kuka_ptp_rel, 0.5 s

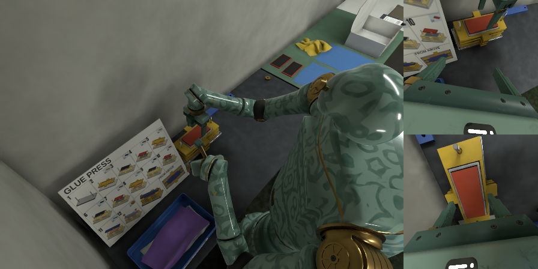R joints 35 23 -16 91 148 151 75, 489 -291 114, 0 0 -100, -86 51 -1, 75. L joints 35 4 -49 111 64 -104 33, 414 -88 182, 28 -56 -78, -89 -46 1, 110. Torso joints 383. Base. Camera 315 383 992, 13 -59 -80, -98 -21 0

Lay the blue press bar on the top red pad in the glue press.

R: PTP_REL {A1 -0.19, A2 4.49, A3 0.04, A4 3.33, A5 1.39, A6 3.96, A7 -2.03}
R: GRIP(82.8)
